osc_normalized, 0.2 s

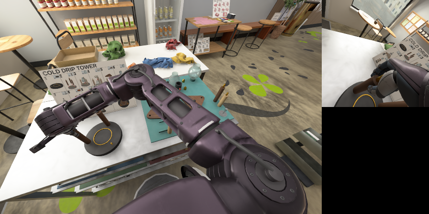R 470 203 957, 0 0 -100, 91 42 0, 18, tips 12 23 104, 20 54 105, 5 54 106, -8 33 50, -18 33 45. Base. Head -28 52. Camera 119 -35 1391, 55 -29 -78, -46 -89 0

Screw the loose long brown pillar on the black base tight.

[0.002, 0.004, 0.003, -0.001, -0.010, -0.275, 0.92, 0.000, 0.000, 0.000, 0.000, 0.000, 0.000, 0.000, 0.000, 0.000, 0.000, 0.000, 0.000, 0.000, 0.000, -0.006, 0.000, 0.000, 0.000, 0.000, 0.000]
